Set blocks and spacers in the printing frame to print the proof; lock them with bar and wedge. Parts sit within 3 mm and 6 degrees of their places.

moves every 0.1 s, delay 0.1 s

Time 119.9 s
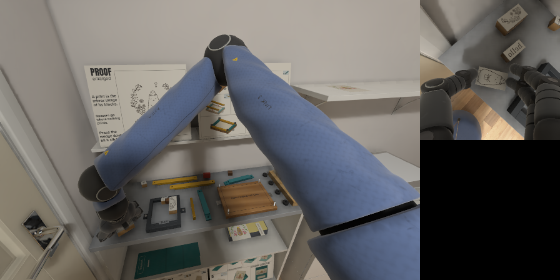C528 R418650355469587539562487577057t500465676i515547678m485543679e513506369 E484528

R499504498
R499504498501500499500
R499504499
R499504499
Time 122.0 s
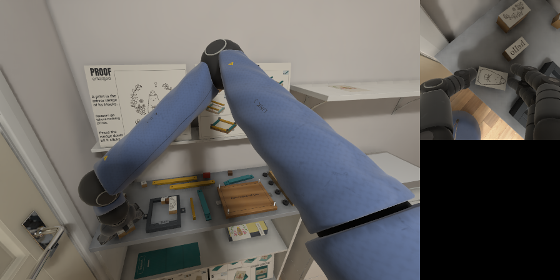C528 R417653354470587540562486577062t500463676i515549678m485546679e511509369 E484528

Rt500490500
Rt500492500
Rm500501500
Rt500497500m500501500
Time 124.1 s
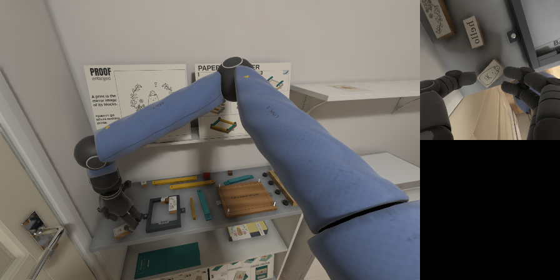C528 R419648355491599512594513468044t500465660i515532660m485532660e520519376 E484528

R499495500492528497500t500500499i500499500
R500496499493524497500t500502499i500497500m500497500e496508501
R500497499495519497500i500501500m500501500e495498498
R500497499497513498500i500501500m500501500e494492496
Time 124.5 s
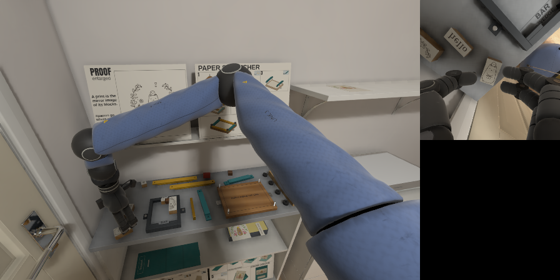C528 R419646355498600502575503433041t500466659i515530660m485530660e520523377 E484528

R499497499498508498500e495491496
R500498500499504499500
hold
hold
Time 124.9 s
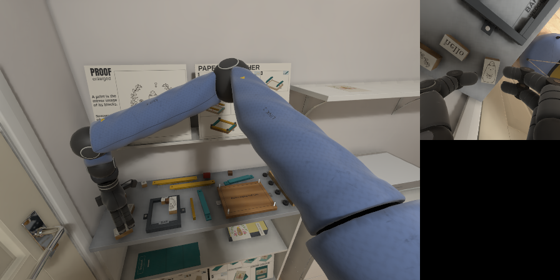C528 R419646355500600500567500426041t500467658i515531660m485531660e518520375 E484528

hold
hold
R499499498
R498500498
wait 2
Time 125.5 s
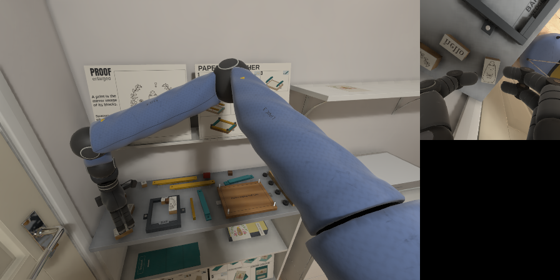C528 R419646355500600500567500426041t500467658i515531660m485531660e518520375 E484528

hold
R499503497500503500500
R497509496500506500500
R496514495500507500500
R496515496500507500500
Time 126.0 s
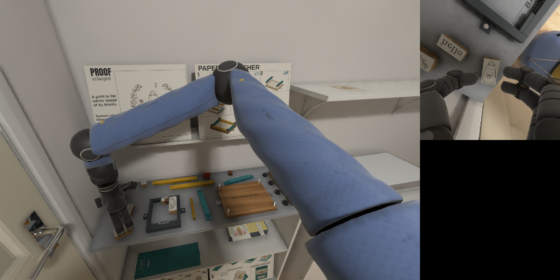C528 R418648354500600500564500423041t500467658i515531660m485531660e517522376 E484528

R498513497500505500500
R499510498501503500500
R499507498
R499505498
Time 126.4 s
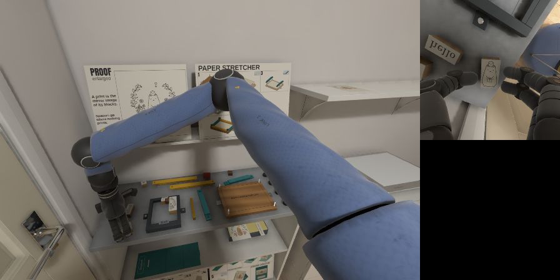C528 R418654353500600500558500418041t500467658i515531660m485531660e515527376 E484528

hold
R500500500
hold
hold
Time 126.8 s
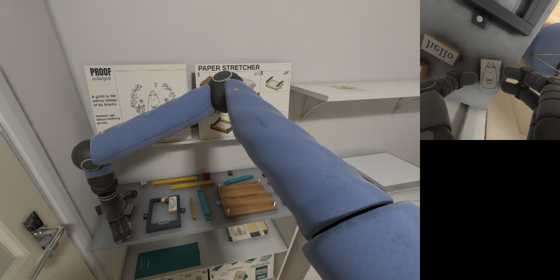C528 R418656353500600500557500418041t500467658i515531660m485531660e514528376 E484528

Rt500505500i500496500m500496500
Ri500495500m500495500
Rt500505500m500495500
R500500499t500503500i500495500m500495500
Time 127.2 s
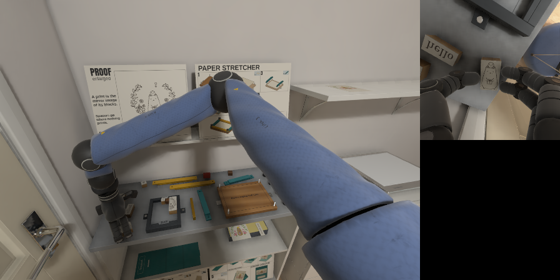C528 R418656353500600500557500418034t500471659i515527660m485528660e514528376 E484528

Rt500502500i500495500m500495500
R500499498t500502500i500495500m500495500
Rt500499500i500500501m500495500
Rt500500499i500500499m500499499
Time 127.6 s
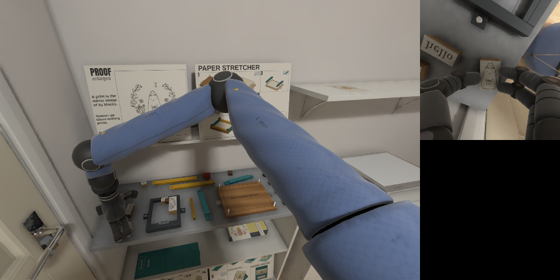C528 R418656353500600500557500418028t500473659i515523660m485523660e515528376 E484528

Rt500503498i500498499m500499499
Rt500505497i500497498m500498498
Rt500504498
Rt500506498i500495498m500496498
